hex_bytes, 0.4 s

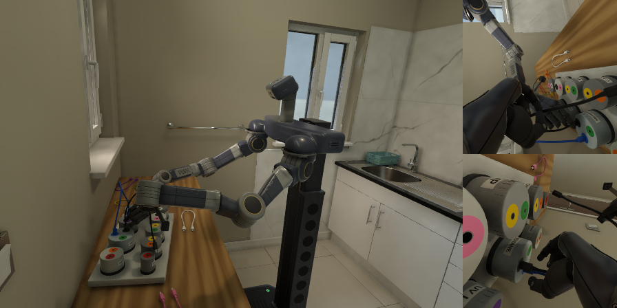R -383 557 931, -74 54 -40, 47 0 -88, 19, tips 15 23 124, 15 71 125, 6 43 74, -10 40 66, -22 39 59. L -273 452 848, -63 64 43, -56 0 -83, 0, tips 18 -40 107, 19 -53 109, 7 -45 63, -10 -43 56, -22 -42 51. Base. Camera 1504, 2 26 97, 100 -6 0

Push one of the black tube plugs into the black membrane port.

85B7FD537800800800CFA8008008008008008008008008008008008008008008006D376886E800800800FE9800800800800800800800800800800800800800800800800800800
